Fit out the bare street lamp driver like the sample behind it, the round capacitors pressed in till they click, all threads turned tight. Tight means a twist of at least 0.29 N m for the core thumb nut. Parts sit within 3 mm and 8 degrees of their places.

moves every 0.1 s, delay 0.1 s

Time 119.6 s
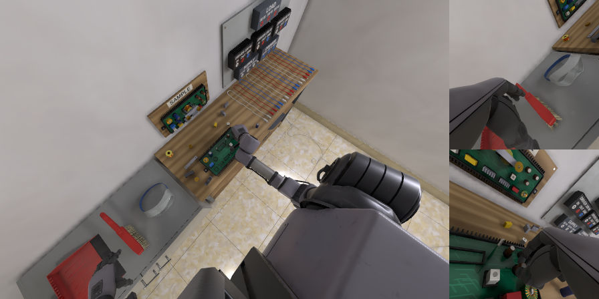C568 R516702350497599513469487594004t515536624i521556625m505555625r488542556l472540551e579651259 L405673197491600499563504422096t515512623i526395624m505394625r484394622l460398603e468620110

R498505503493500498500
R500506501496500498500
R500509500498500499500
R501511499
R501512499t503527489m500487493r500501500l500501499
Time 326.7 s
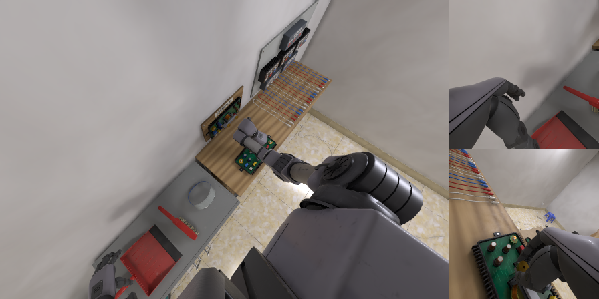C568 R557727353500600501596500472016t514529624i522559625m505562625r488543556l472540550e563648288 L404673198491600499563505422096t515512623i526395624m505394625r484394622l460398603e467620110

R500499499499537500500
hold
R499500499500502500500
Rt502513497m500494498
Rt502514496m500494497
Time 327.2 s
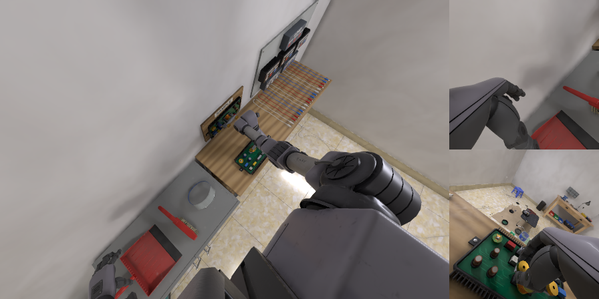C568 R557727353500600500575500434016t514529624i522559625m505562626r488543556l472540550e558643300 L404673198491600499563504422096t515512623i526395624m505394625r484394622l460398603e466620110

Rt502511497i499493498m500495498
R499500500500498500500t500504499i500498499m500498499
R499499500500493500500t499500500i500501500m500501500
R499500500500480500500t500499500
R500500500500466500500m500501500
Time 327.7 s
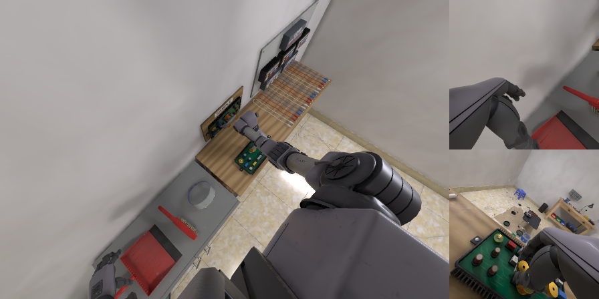C568 R557727353500600500579500439019t514528624i522561626m505563626r488543556l472540550e558643299 L404673198491600499563504422096t515512623i526395624m505394625r484394622l460398603e466620110

R500501500500452500500t500499500i500500499m500501500
R499501500500443500500t499497500i500502500m500503500
R499500500500438500500t499494500i501508500m500506500r500499503l500499503
R500500500501439500500t500495500i501509500r500499505l500499504
R500500500501437501500t501498500i501506500r500499505l500499505
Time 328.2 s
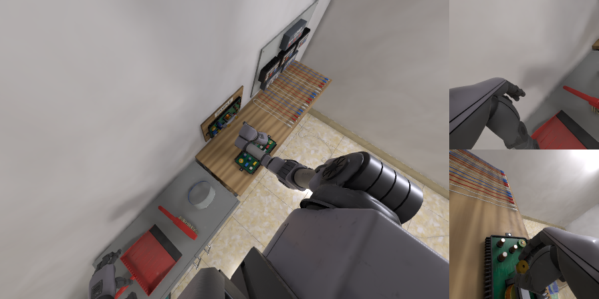C569 R556727353500600499596500527028t514524625i522566626m505567626r488542557l472539552e568650282 L404673198491600499563504422096t515512623i526395624m505394625r484394622l460398603e467620110

R500500499500437501500t501501500r500499505l500499505
R499499500501438500500i500499500r500499505l500499504
R500499500501439501500t500502500r500499505l500499504
R500500499500438501500t500501500r500499503
R500499499500440501500
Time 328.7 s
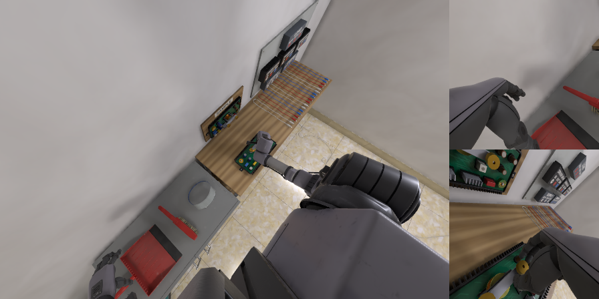C568 R556727352501600499518501598031t515524624i522569626m505570626r489541565l473538559e592646267 L404673198491600499563504422096t515512623i526395624m505394625r484394622l460398603e466620110

R500499500501448501500
R500498501501458502500
R500499500500464502500
R501499500500465501500
R501500500500465500500
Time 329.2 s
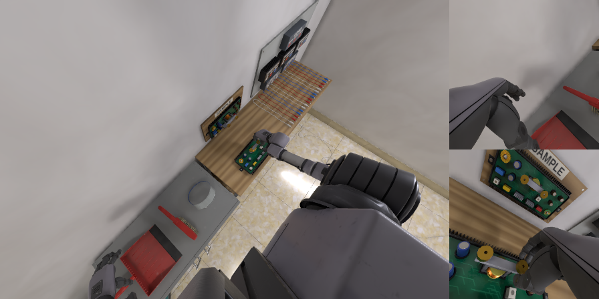C568 R556727352500600500440500580030t515524625i522569626m505570626r489540566l473538560e607638273 L404673198491600499563504422096t515512623i526395624m505394625r484394622l460398603e466620110

R500499501500465500500
R499499501499464500500
R500499500499462500500
R499498500499458501500
R500498500499455501500
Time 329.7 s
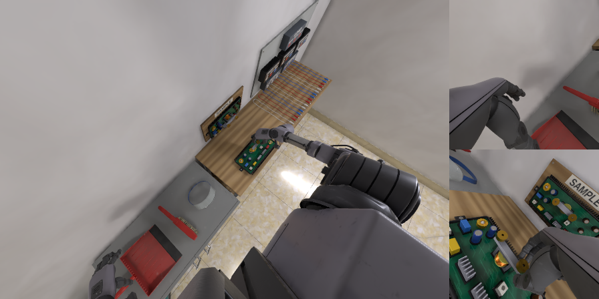C568 R557727352501600501403501526030t515524625i522569626m505570626r489540566l473538560e610630288 L404673198491600499563504422096t515512623i526395624m505394625r484394622l460398603e467620110

R500499501499449500500
R501499500499443500500
R501500499498439499500
R504501495498438498500
R500500499499438499500
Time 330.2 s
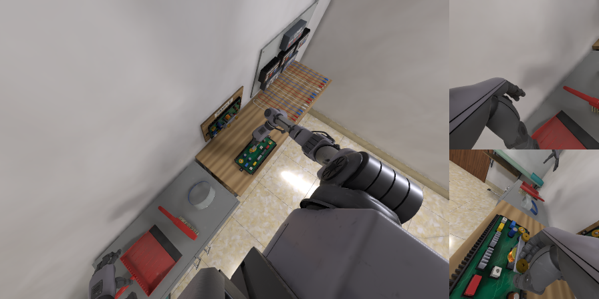C568 R557727352500600501425500434030t515524625i522569626m505570626r489540566l473538560e591633304 L405673198491600498563504422096t515512623i526395624m505394625r484394622l460398603e467620110

R502500499499437499500
R501500499499438499500
R500499501500444498500
R499499501500466498500
R501500500501487498500
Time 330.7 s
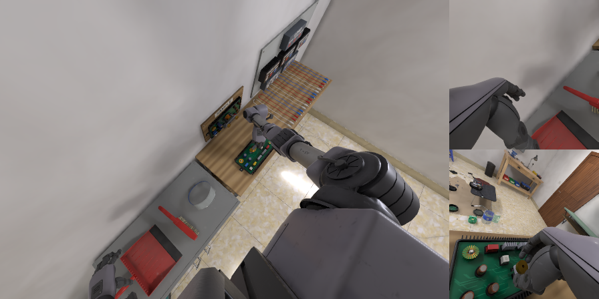C568 R557727352499600499519500402030t515524625i522569626m505570626r489540566l473538560e561636311 L404673198491600499563504422096t515512623i526395624m505394625r484394622l460398603e467620110

hold
hold
R500500500500502500500t500502500i500497500m500497500
R500500500500504500500t500505500i499494500m500494500
R501500501500507500500t500505500
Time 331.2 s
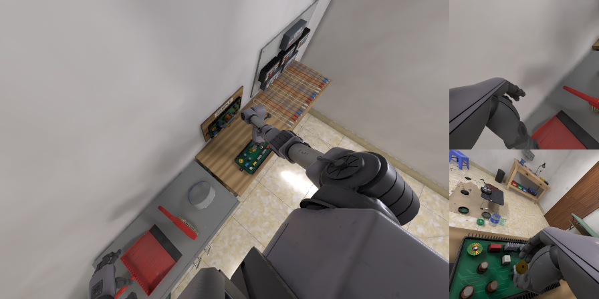C568 R557727352500600500522500403028t515525624i522568626m505568626r489540566l473538560e560637309 L404673198491600499563504422096t515512623i526395624m505394625r484394622l460398603e467620110

R500500500500511500500t500505500i499494500m500494500
R500500500500519500500t500500499i499494500m500494500
R500500499500530500500t500499500i499494500m500499500
R500501500500544500500t501505499i500498499m500498499
R500501501501555500500t501512497i500497498m500496497r500500498l500500498
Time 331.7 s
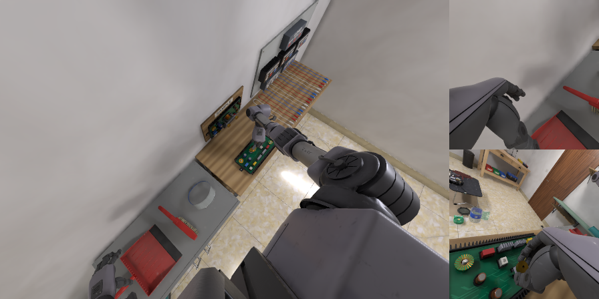C568 R557727352500600500487500401020t515527624i522560626m505563626r489540566l473538560e564635311 L404673198491600499563504422096t515512623i526395624m505394625r484394622l460398603e467620110

R499500501501561501500t502517496i500495498m500493497r500500497
R499500500500561501500t501514496i499493498m500491497l500500497
R499500501500562501500r500500497
R499500501501561501500i499493497r500500497l500500498
R499500501501556501500l500500498
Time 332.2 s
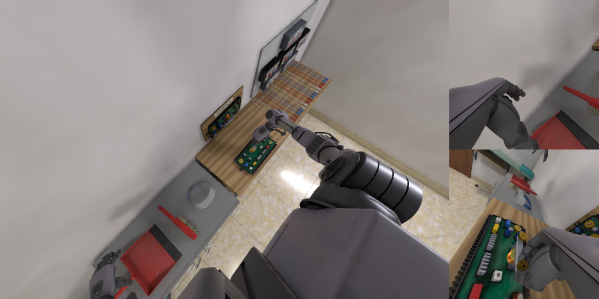C568 R557727352502600499406501465017t515531624i522561626m505563626r489540562l473538556e594633303 L404673198491600499563504422096t515512623i526395624m505394625r484394622l460398603e466620110

R500500501501552501500r500500497l500500498
R500500502502547501500
R500500502502540500500r500501497l500501498
R500500502502537500500
R500500502502535500500
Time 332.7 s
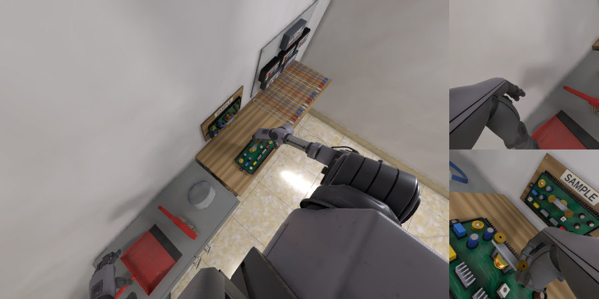C569 R556727352501600499412501548017t516531624i522561625m505563626r488541558l473538554e611631287 L404673198491600499563504422096t515512623i526395624m505394625r484394622l460398603e466620110

R500499502501534500500r500501499l500501498
R500499502501535500500
R500500502501536500500
R501500502501538500500t499513496r500501499l500501499
R501500502501544500500
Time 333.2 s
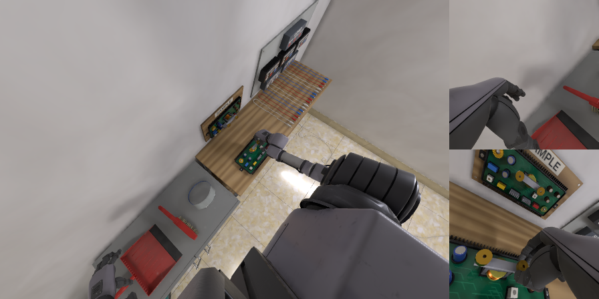C569 R556727352500600499458501591017t516530624i522561625m505562626r488542557l472539551e606638272 L404673198491600499563504422096t515512623i526395624m505394625r484394622l460398603e467620110

R501500502501549499500
R501499502501555499500
R502499502501559499500
R502500501501562500500
R502500501500562499500
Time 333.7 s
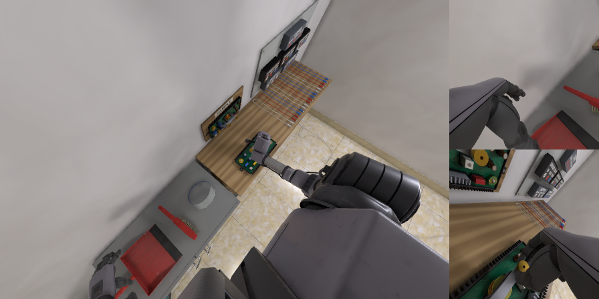C569 R556727353499600500550500587017t514530624i522560625m505562626r488543556l472540551e590647268 L404673198491600498563504422096t515512623i526395624m505394625r484394622l460398603e467620110

R502500500500561499500t502514496i500495499
R502500500499561499500
R502500500499561500500
R502500499499561500500
R501500499499562500500
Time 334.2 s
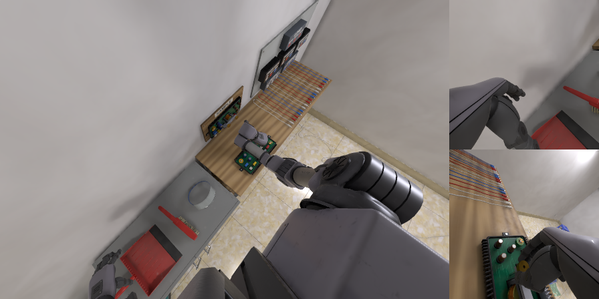C568 R557727353499600501600501494017t514530624i522560625m505562626r488543556l472540551e566649283 L404673198491600499563505422096t515512623i526395624m505394625r484394622l460398603e467620110

R501500499499557500500
R501499499499537500500
hold
Rt502512497i500496499m500493497
R500500500t502511497i500497499m500494497
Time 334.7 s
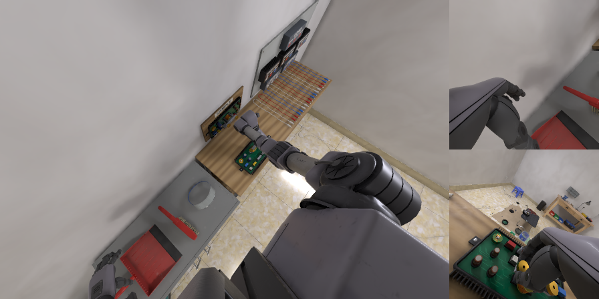C568 R557727353500600500575500434017t515530624i522560625m505562626r488543556l472540551e558643300 L404673198491600499563504422096t515512623i526395624m505394625r484394622l460398603e467620110

Rt501512497i500496499
R500500500500500500500t501511497
Rt501508498i500497499m500496498
R500500500500498500500t500503500i500499500m500498500
R500500500500494500500t500499500i500501500m500500501
R500500500500481500500m500501500
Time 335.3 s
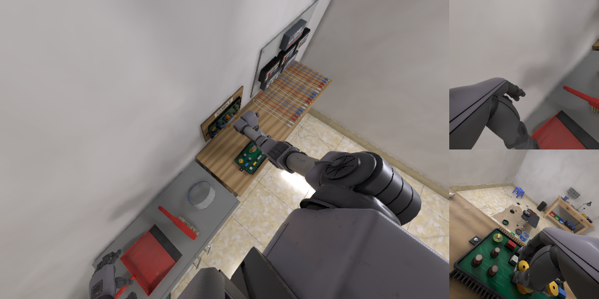C568 R557727353500600500576500436018t515529624i522561625m505563626r488543556l472540551e558643300 L404673198491600499563504422096t515512623i526395624m505394625r484394622l460398603e467620110

R500500500500466500500t500499500i500501500
R499501499500454500500t500499500i500501500m500501499
R499500500500448500500t500497500i500503500m500503500
R500500500500445500500t500495500i501507500m500506500r500499503l500499502
R500500500501444500500i501507500r500498506l500499504
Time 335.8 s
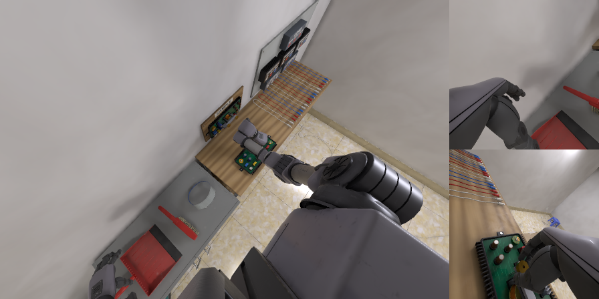C568 R557727353500600499600500501024t515526624i522564625m505565626r488543556l472540551e564648287 L404673198491600499563504422096t515512623i526395624m505394625r484394622l460398603e467620110

R500500500501443500500t500498500i500505500r500498508l500499504
R499500499501444500500t500501500l500499505
R499500500501444501500r500499504l500499504
R500500500500445501500l500499504
R501500500500445501500r500500502
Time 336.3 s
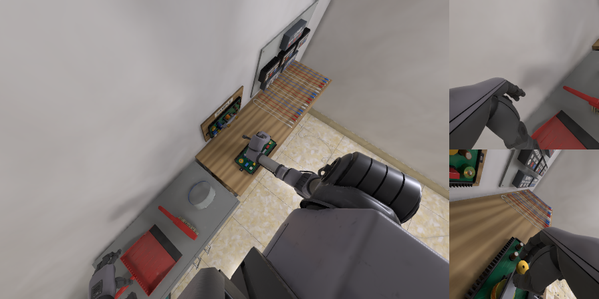C568 R556727353501600499552500585031t515524624i523570625m505570626r489540564l473538558e584649269 L404673198491600499563504422096t515512623i526395624m505394625r484394622l460398603e466620110

R500500499500445501500
R500500499501447501500
R500500500501451501500
R500499501500457501500
R500499501500462501500
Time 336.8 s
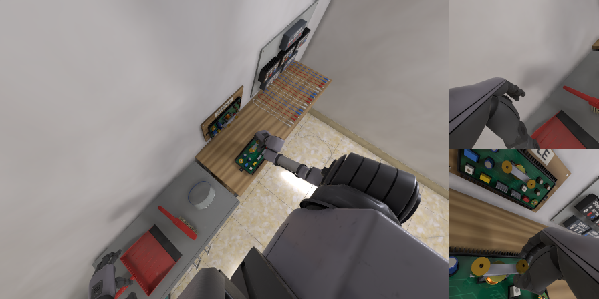C568 R556727352501600500463500593030t515524624i523570625m505570626r489540566l473538559e603641269 L404673198491600499563504422096t515512623i526395624m505394625r484394622l460398603e466620110

R500499500500465501500
R501500500499465501500
R500499501499465501500
R500499501500465500500
R499498500500469500500
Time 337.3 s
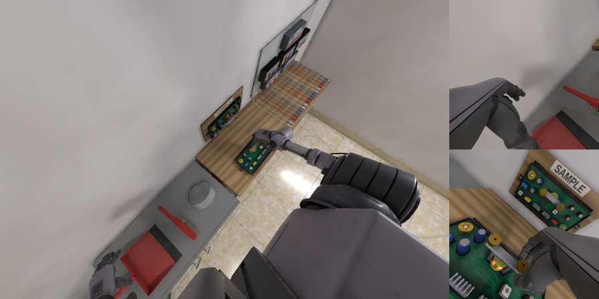C568 R557727352501600500414500552030t515524624i523570625m505570626r489540566l473538559e610633282 L404673198491600499563504422096t515512623i526395624m505394625r484394622l460398603e466620110

R499498500499483501500
hold
R500500500499499500500
hold
hold
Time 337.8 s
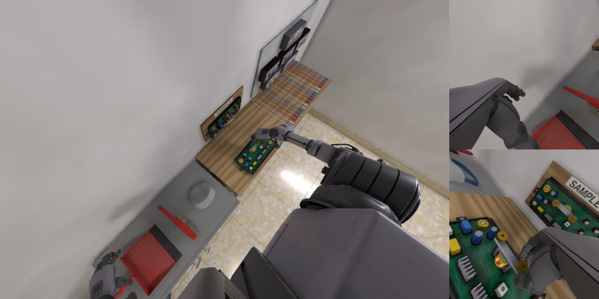C568 R556727352500600500405500532030t515524624i523570625m505570626r489540566l473538559e610630289 L404673198491600499563504422096t515512623i526395624m505394625r484394622l460398603e466620110

R501500500500502500500t500503500i500497500m500497500
R500500500500505500500t500505500i500495500m500494500
R500501499500507500500t500505500i500495500
R500501499500510500500t500505500i499495500m500494500
R500500500500519500500t500499500i499495500m500494500
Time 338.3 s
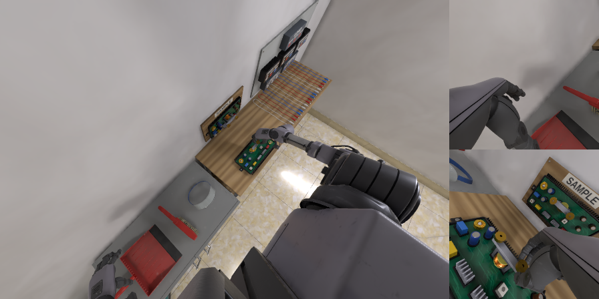C568 R556727352500600500408500539022t515528625i522565625m505564626r489540566l473538559e611630288 L404673198491600499563504422096t515512623i526395624m505394625r484394622l460398603e466620110

R500500500500529500500i499494500m500494500
R500501500500533500500t501504499i500498499m500498499
R500501500500535500500t501511497i500496498m500496497r500500498l500500499
R500500500501536500500t501516496i500495497m500494496r500500497l500500497
R500500500501538500500t501515496i499493498m500493497
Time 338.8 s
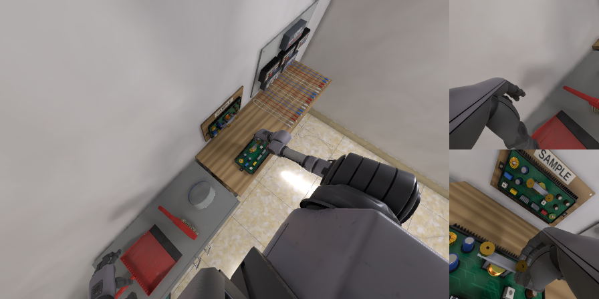C568 R556727352500600499441501580018t515529624i522562625m505562625r489540565l473538559e609636276 L404673198491600499563504422096t515512623i526395624m505394625r484394622l460398603e467620110

R500500501501540500500r500500497
R500500501501545499500m500492497r500500497l500500498
R500500501501550499500l500500498
R500500502501553500500r500500497l500500498
R501500502500555500500m500493497l500501498
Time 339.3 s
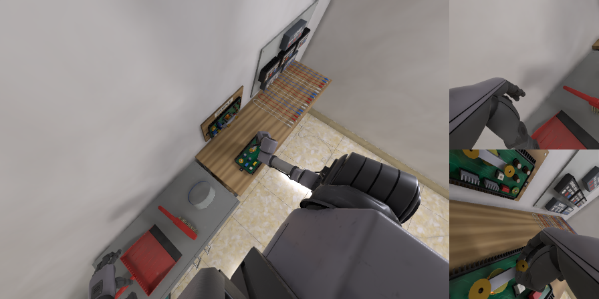C568 R556727352500600500516500599017t514530624i522562625m505561625r489540561l473538555e597644267 L404673198491600499563504422096t515512623i526395624m505394625r484394622l460398603e467620110

R501500501500555500500
R500500501500555500500t508516496i499492498m500495498r500501497l500501498
R498500502500555500500t511516496l500501498
R497499504500556500500t513515496i499491497m500499500
R496499506501555500500t509513497i499493498m500498500r500501499l500501498
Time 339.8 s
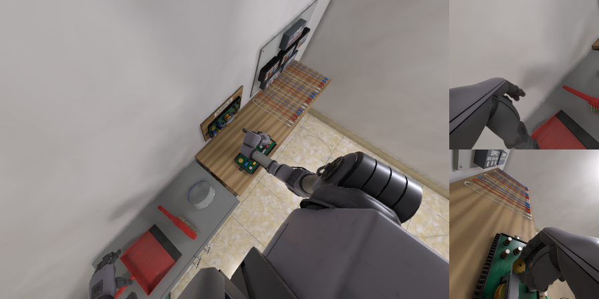C569 R558728351500600499592500540007t507535622i522560625m505555623r488541557l472539552e576650274 L405673198491600498563504422096t515512623i526395624m505394625r484394622l460398603e467620110

R495498508501555500500t509510498r500502499
R496497510501556500500
R498497510501556500500i500494498m500497499
R498497509500547500500t509504500
R500497510500527500500
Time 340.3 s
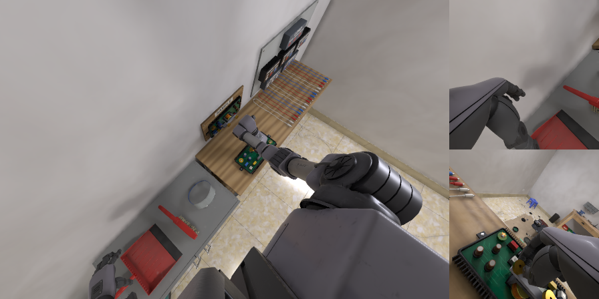C569 R552725349501600500584499446000t507544620i521558625m505555624r488543555l472540550e556643293 L400671196491600498563504422096t515512623i526395624m505394625r484394622l460398603e462617109

Ri499493498m500495498
hold
Rt509504499
Rt507503499i499494498m500496498r500500501l500500501
R503495510t506495501i500500499m500503500r500498504l500499503
R503494510t504484503i501509500m500512501r500499506l500499505
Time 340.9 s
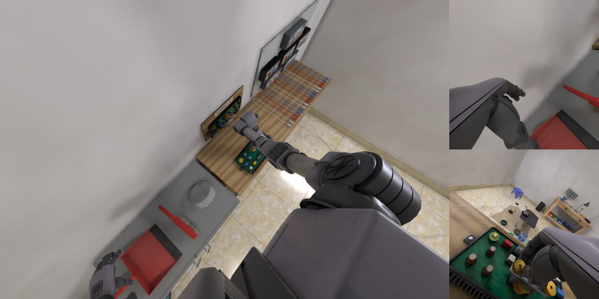C569 R552725349501600499575499434000t507544620i521558625m505555624r488543556l472540551e553641298 L400671197491600498563504422096t515512623i526395624m505394625r484394622l460398603e462617109

R503495510501498501500t504479503i501513500m500516501r500498508l501498507
R503494509501492501500t506481503i501512500l501498506
R502493503500483501500t510487502r500499504l500499504
R499491498500471500500t506495501i500502500r500499502
R499488500500456500500t503500500
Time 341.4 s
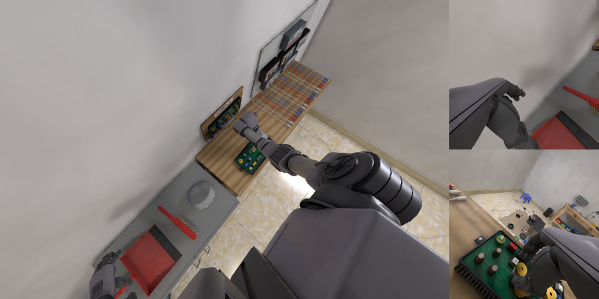C568 R557724353500600500586500448037t514520624i523572625m505571625r489541565l473538559e560644297 L404673198491600499563504422096t515512623i526395624m505394625r484394622l460398603e466620110

R500488500500446500500t500503500
R499494499500441500500
R497498498500440500500
R496500496500440500500
R495500495500440501500
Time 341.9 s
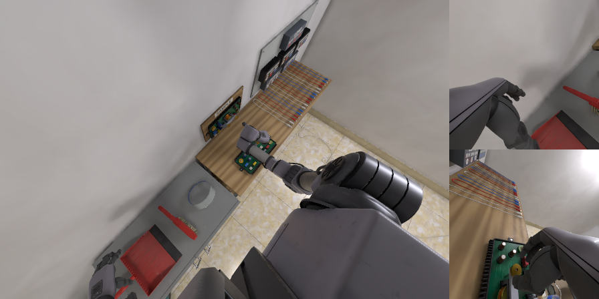C568 R556720352500600500591500542035t515522625i523572625m505572625r489540566l473538559e574650277 L404673198491600499563504422096t515512623i526395624m505394625r484394622l460398603e466620110

R494501493500441501500
R493500492501441501500
R492500490501440501500
R492500490500441501500
R491500490500442501500
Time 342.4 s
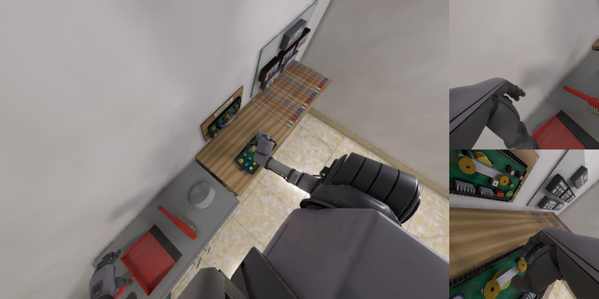C568 R553721348501600500508500600035t515522625i523572625m505572625r489540566l473538559e596645264 L404673198491600499563504422096t515512623i526395624m505394625r484394622l460398603e466620110

R492499491500445501500
R493499491500450501500
R493499493500455501500
R493500493499456501500
R494500494499457501500
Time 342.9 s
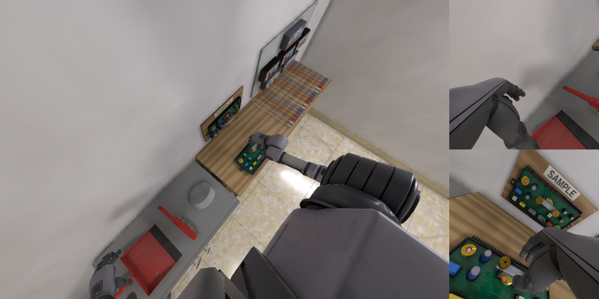C568 R549721343501600501426501567035t515522625i523572625m505572625r489540566l473538559e611636269 L404673198491600499563504422096t515512623i526395624m505394625r484394622l460398603e466620110

R494499494499456501500
R494499494499454501500
R494499493499450501500
R494498494498447501500
R494498495498445500500
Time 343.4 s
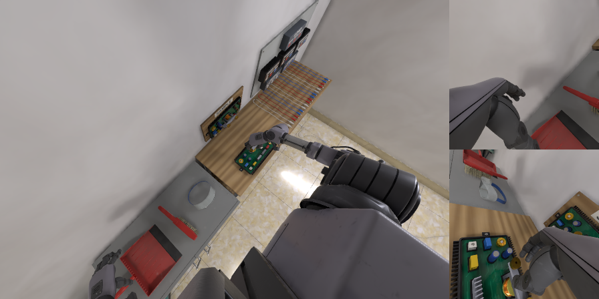C568 R546721339501600501401501490035t515522625i523572625m505572625r489540566l473538559e611630287 L404673198491600499563504422096t515512623i526395624m505394625r484394622l460398603e467620110

R495498496499443500500
R496499497499441500500
R498502499498441500500
R499508500498441500500
R499513500499441499500
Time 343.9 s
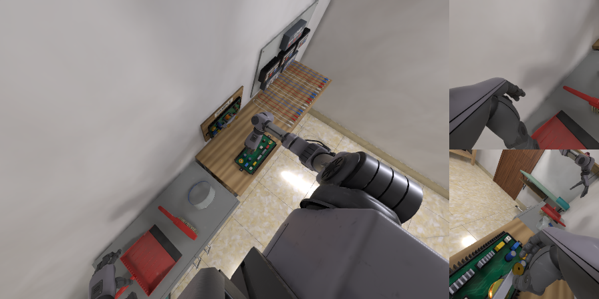C568 R545722338500600501458501409035t515522625i523572625m505572625r489540566l473538559e589639297 L404673198491600499563504422096t515512623i526395624m505394625r484394622l460398603e467620110

R499513500500441499500
R499510500499451499500
R499505500499473499500
hold
hold
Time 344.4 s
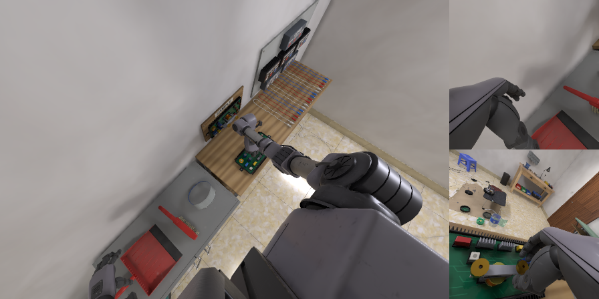C568 R545727338499600500532500405035t515522625i523572625m505572625r489540566l473538559e563645295 L404673198491600499563504422096t515512623i526395624m505394625r484394622l460398603e467620110

hold
hold
R499499500500501499500t500502500m500499501
R499498500500502500500t500505499i500496500m500496500
R499498500500503500500t500505500m500495500
